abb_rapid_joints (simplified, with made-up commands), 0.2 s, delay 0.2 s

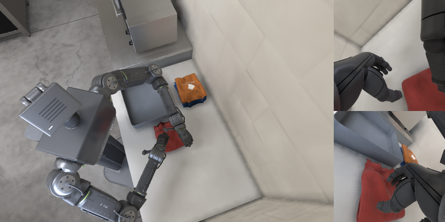R joints 44 20 -84 103 55 -48 -19, 334 107 98, 4 8 -100, -9 99 8, 48, tips 13 9 104, 18 70 105, 3 70 105, -11 70 103, -23 72 92. L joints 34 49 -64 108 40 -48 14, 461 146 89, 1 6 -100, -74 68 3, 48, tips 13 -9 104, 18 -70 105, 3 -70 105, -11 -70 102, -23 -71 91. Torso joints 846. Base. Camera 485 -136 1208, -14 37 -92, 97 25 -5
T_ROB_R: MoveAbsJ [43.7,19.8,-83.9,102.8,55.0,-48.5,-18.6], v10, fine, tool0;
T_ROB_R: g_MoveTo 48.1;
T_ROB_R: Set_thumb [12.7,9.1,104.3];
T_ROB_R: Set_index [17.9,69.5,105.3];
T_ROB_R: Set_middle [3.0,70.0,105.0];
T_ROB_R: Set_ring [-10.9,70.2,102.6];
T_ROB_R: Set_little [-23.4,71.7,92.0];
T_ROB_L: MoveAbsJ [33.8,48.9,-64.1,107.6,40.2,-48.3,14.5], v10, fine, tool0;
T_ROB_L: g_MoveTo 48.1;
T_ROB_L: Set_thumb [12.5,-9.0,104.4];
T_ROB_L: Set_index [17.6,-69.6,105.1];
T_ROB_L: Set_middle [3.3,-69.7,105.3];
T_ROB_L: Set_ring [-10.7,-70.0,102.0];
T_ROB_L: Set_little [-23.3,-71.5,91.4];
Set_torso [846.0];
Set_base [0.0,0.0,0.0];

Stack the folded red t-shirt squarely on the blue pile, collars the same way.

T_ROB_R: MoveAbsJ [42.6,24.4,-83.0,99.7,58.5,-43.4,-23.5], v100, fine, tool0;
T_ROB_R: g_MoveTo 48.3;
T_ROB_R: Set_thumb [12.7,8.8,104.3];
T_ROB_R: Set_index [17.8,69.7,105.3];
T_ROB_R: Set_middle [3.1,70.1,105.0];
T_ROB_R: Set_ring [-10.8,70.4,102.6];
T_ROB_R: Set_little [-23.4,71.9,91.9];
T_ROB_L: MoveAbsJ [32.4,46.0,-65.1,107.2,33.8,-50.9,16.8], v60, fine, tool0;
T_ROB_L: g_MoveTo 48.2;
T_ROB_L: Set_thumb [12.7,-9.6,104.3];
T_ROB_L: Set_index [17.5,-70.2,105.1];
T_ROB_L: Set_middle [3.4,-69.3,105.3];
T_ROB_L: Set_ring [-10.7,-69.5,102.0];
T_ROB_L: Set_little [-23.3,-71.7,91.4];
Set_base [0.0,-0.1,0.0];
